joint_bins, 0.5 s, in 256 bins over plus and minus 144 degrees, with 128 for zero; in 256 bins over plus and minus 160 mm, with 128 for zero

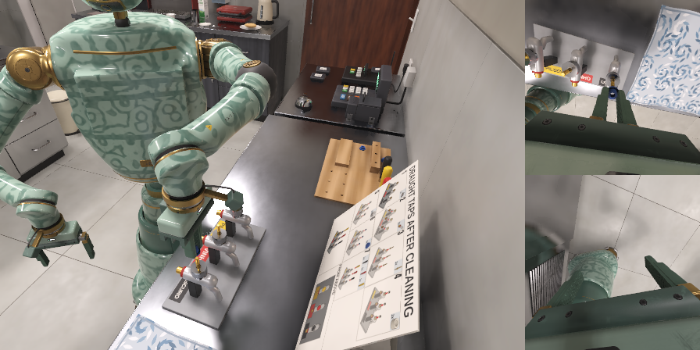R joints 18 47 -45 116 77 -109 84, 327 -250 822, 0 0 -100, 0 -100 0, 110. L joints 103 14 -102 58 135 -103 133, 588 115 1085, 0 0 -100, 85 -53 0, 15. Torso joints 392. Base. Camera 987 142 1561, -76 20 -61, 24 97 2

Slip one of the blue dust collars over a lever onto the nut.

128 128 128 128 128 128 128 255 127 128 128 128 127 129 127 25 128 128 128 128
